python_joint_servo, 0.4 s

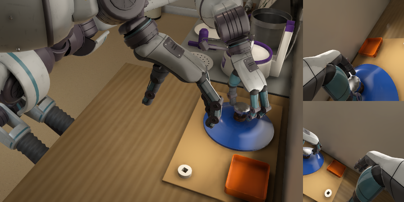R joints 28 133 35 118 107 -59 53, 658 -238 268, 0 0 -100, 100 0 0, 119, tips 21 -14 152, 30 130 154, 6 130 155. L joints 147 41 -97 106 84 -60 34, 782 33 87, 1 2 -100, -81 58 0, 55, tips 21 -20 153, 30 -96 155, 6 -96 154. Torso joints 230. Base. Camera 785 -699 676, -29 71 -64, 93 38 -1
right.servo_j([0.485, 2.325, 0.604, 2.062, 1.863, -1.035, 0.926])
right.gripper.move(0.119)
right.move_thumb(0.021, -0.014, 0.152)
right.move_index(0.030, 0.130, 0.154)
right.move_middle(0.006, 0.130, 0.155)
left.servo_j([2.560, 0.714, -1.686, 1.855, 1.461, -1.049, 0.595])
left.gripper.move(0.055)
left.move_thumb(0.021, -0.020, 0.153)
left.move_index(0.030, -0.096, 0.155)
left.move_middle(0.006, -0.096, 0.154)
torso.move(0.230)
base.move(0.000, 0.000, 0.000)

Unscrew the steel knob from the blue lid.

right.servo_j([0.486, 2.325, 0.604, 2.061, 1.864, -1.036, 0.924])
left.servo_j([2.433, 0.712, -1.549, 1.690, 1.880, -1.064, -0.260])
left.gripper.move(0.056)
left.move_thumb(0.022, -0.020, 0.153)
